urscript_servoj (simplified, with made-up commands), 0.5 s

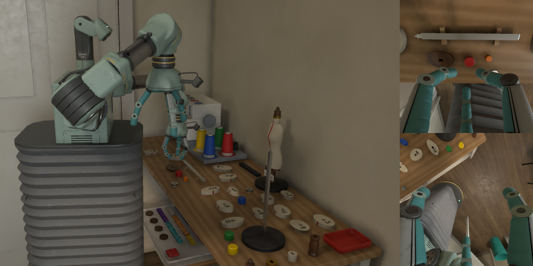R joints 171 74 -129 115 -126 160 -74, 278 -420 397, 0 0 -100, -71 -71 0, 142, tips 0 -82 147, 71 41 147, -71 41 147. L joints 91 39 -100 132 -126 99 18, 359 150 96, 0 1 -100, 71 -70 -1, 42, tips 0 29 146, 25 -14 147, -26 -14 147. Torso joints 308. Base. Camera 230 -1480 696, 13 95 -29, 99 -13 3
right: servoj([2.9758, 1.2863, -2.2559, 1.9986, -2.1907, 2.7899, -1.2835])
right: rq_move(0)
right: set_thumb([0.000, -0.082, 0.147])
right: set_index([0.071, 0.041, 0.147])
right: set_middle([-0.071, 0.041, 0.147])
left: servoj([1.5928, 0.6848, -1.7531, 2.3070, -2.2036, 1.7356, 0.3190])
left: rq_move(179)
left: set_thumb([0.000, 0.029, 0.146])
left: set_index([0.025, -0.014, 0.147])
left: set_middle([-0.026, -0.014, 0.147])
set_torso([0.308])
set_base([0.000, 0.000, 0.0000])

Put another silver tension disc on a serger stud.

right: servoj([2.9750, 1.2857, -2.2527, 2.0004, -2.1885, 2.7903, -1.2804])
left: servoj([1.4676, 0.3754, -1.7591, 2.1844, -2.3153, 1.7385, 0.5228])
left: rq_move(178)
left: set_thumb([0.000, 0.028, 0.147])
left: set_index([0.026, -0.015, 0.147])
left: set_middle([-0.025, -0.015, 0.147])
set_base([0.000, 0.000, 0.0005])
